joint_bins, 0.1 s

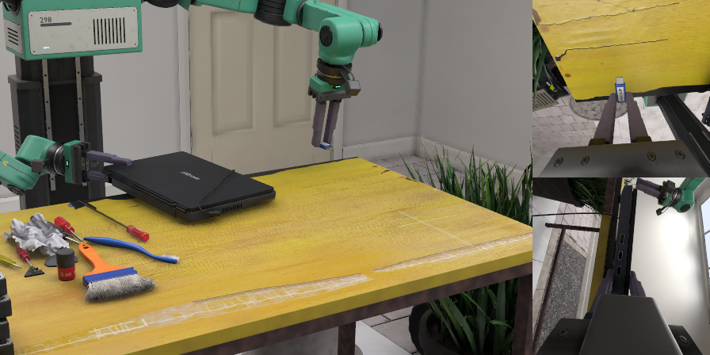R joints -13 43 -68 99 -121 -50 47, 272 18 744, 84 54 -2, 2 1 100, 27. L joints 52 71 -56 73 -101 98 -1, 393 404 788, -23 1 -97, -1 -100 -1, 17. Torso joints 673. Camera 1811 -553 1230, -83 48 -29, 50 87 1

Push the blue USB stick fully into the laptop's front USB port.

127 116 130 122 131 128 121 1 123 137 128 150 134 125 143 0 128
